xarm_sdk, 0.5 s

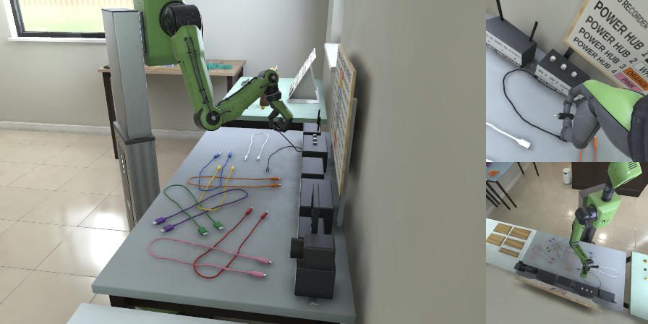R 410 -253 141, -26 15 -96, 74 -61 -29, 0, tips 16 34 106, 24 54 107, 6 46 62, -10 43 55. Base. Camera -375 -1499 663, 41 82 -41, 89 -45 0
arm.set_servo_cartesian([410.5, -252.6, 140.9, -163.0, 2.7, 51.3])
arm.set_gripper_position(3)
arm.move_thumb(15.9, 34.5, 106.5)
arm.move_index(23.7, 54.1, 107.1)
arm.move_middle(6.2, 45.5, 62.4)
arm.move_ring(-10.0, 43.2, 55.2)
base.move(0.0, 0.0, 0.0)

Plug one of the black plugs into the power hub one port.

arm.set_servo_cartesian([392.3, -276.2, 122.5, -162.3, -7.9, 7.1])
arm.set_gripper_position(0)
arm.move_thumb(19.9, 44.5, 102.0)
arm.move_index(21.0, 44.3, 100.7)
arm.move_middle(6.2, 44.8, 62.1)
arm.move_ring(-10.0, 42.8, 55.4)
base.move(-0.3, 0.0, 0.0)
